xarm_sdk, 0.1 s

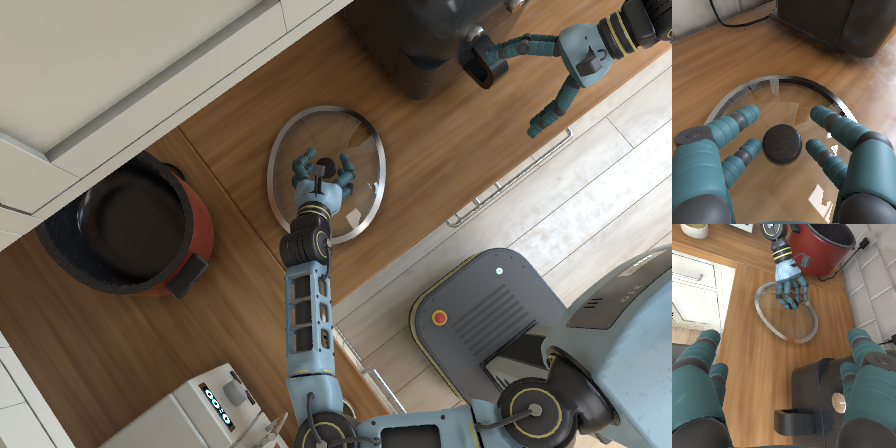R 442 -60 303, 25 74 -63, 93 1 37, 112, tips 19 -66 131, 19 66 131, -19 66 131, -19 -66 131. L 578 206 74, 56 -59 -57, -72 -69 0, 45, tips 19 31 131, 19 -30 131, -19 -30 131, -19 30 131. Camera 336 348 1096, 13 -8 -99, -61 -80 -1
right.set_servo_cartesian([441.6, -60.1, 302.8, 149.2, -43.1, 112.5])
right.set_gripper_position(850)
right.move_thumb(18.6, -65.8, 131.2)
right.move_index(18.6, 65.7, 131.2)
right.move_middle(-18.6, 65.7, 131.2)
right.move_ring(-18.6, -65.7, 131.2)
left.set_servo_cartesian([578.0, 206.3, 73.8, 179.7, -55.0, -46.0])
left.set_gripper_position(341)
left.move_thumb(18.6, 31.1, 130.6)
left.move_index(18.6, -29.9, 130.7)
left.move_middle(-18.6, -30.4, 130.8)
left.move_ring(-18.6, 30.1, 130.6)

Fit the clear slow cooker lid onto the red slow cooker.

right.set_servo_cartesian([441.6, -60.2, 302.7, 149.1, -43.1, 112.6])
left.set_servo_cartesian([580.6, 204.1, 69.8, 179.7, -55.0, -46.0])
left.set_gripper_position(316)
left.move_thumb(18.6, 32.1, 130.6)
left.move_index(18.6, -32.9, 130.7)
left.move_middle(-18.6, -32.4, 130.8)
left.move_ring(-18.6, 32.1, 130.5)
